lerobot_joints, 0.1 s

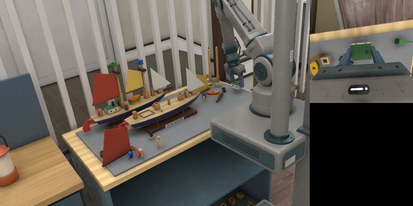R joints 11 47 -23 107 14 25 54, 490 -287 55, -2 -21 -98, -100 5 1, 53. Torso joints 569. Base. Camera -566 868 703, 78 -46 -42, -55 -82 -13
{"j1.pos": 11.1, "j2.pos": 47.4, "j3.pos": -23.4, "j4.pos": 106.6, "j5.pos": 14.1, "j6.pos": 24.5, "j7.pos": 53.6, "grip.pos": 48, "t1.pos": 569.4, "forward.pos": 0.0, "left.pos": 0.0, "turn_left.pos": 0.0}

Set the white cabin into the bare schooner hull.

{"j1.pos": 7.1, "j2.pos": 41.1, "j3.pos": -23.9, "j4.pos": 113.6, "j5.pos": 12.4, "j6.pos": 23.8, "j7.pos": 52.7, "grip.pos": 39, "t1.pos": 569.4, "forward.pos": 0.0, "left.pos": 0.0, "turn_left.pos": 0.0}
